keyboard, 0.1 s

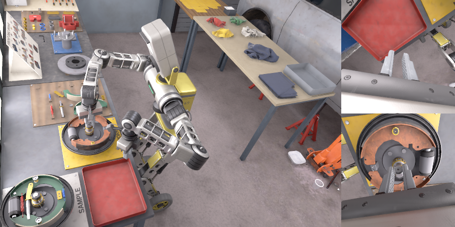R -225 1005 912, 0 100 0, -86 0 -51, 19. L -17 930 699, 0 100 0, 46 0 89, 19. Base. Camera 1165, 13 68 72, 98 -18 0

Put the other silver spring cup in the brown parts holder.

R> a9 f1 w22 x19
